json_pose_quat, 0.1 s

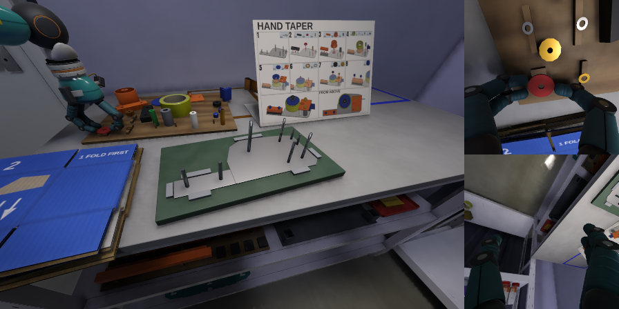R 344 -250 275, 32 -12 -94, 35 94 0, 126, tips 0 -75 146, 12 74 147, -12 74 147. L 357 551 16, 0 -1 -100, 42 -91 1, 36, tips 0 27 129, 12 -27 130, -12 -27 130. Base. Head 28 40. Camera 183 40 254, 68 36 -64, 47 -88 0
{"right": {"position": [0.344, -0.250, 0.275], "rotation": [0.169, 0.175, 0.969, -0.033], "gripper": 0.126, "thumb": [0.000, -0.075, 0.146], "index": [0.012, 0.074, 0.147], "middle": [-0.012, 0.074, 0.147]}, "left": {"position": [0.357, 0.551, 0.016], "rotation": [0.006, 0.976, 0.216, 0.001], "gripper": 0.036, "thumb": [0.000, 0.027, 0.129], "index": [0.012, -0.027, 0.130], "middle": [-0.012, -0.027, 0.130]}, "base": [0.000, 0.000, 0.000], "head": [0.487, 0.697]}

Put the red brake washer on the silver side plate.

{"left": {"gripper": 0.030, "thumb": [0.000, 0.024, 0.129], "index": [0.012, -0.024, 0.130], "middle": [-0.012, -0.024, 0.130]}, "head": [0.487, 0.696]}
